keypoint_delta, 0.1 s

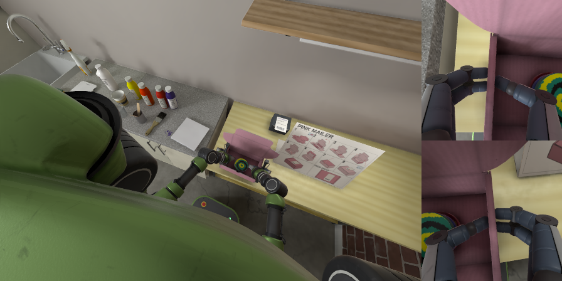R 292 849 257, 30 81 51, 90 -5 -44, 4, tips 0 -10 128, 12 11 130, -12 11 130. L 95 850 355, 22 81 54, 90 5 -44, 4, tips 0 10 129, 12 -12 130, -12 -11 130. Base. Camera 916, 0 89 46, 100 0 0

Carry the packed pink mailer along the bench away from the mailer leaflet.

R499499500505501498497501502t500509495i500491495m500492495 L500500500495499501503500497t500489493i500510495m500508496 B500500500
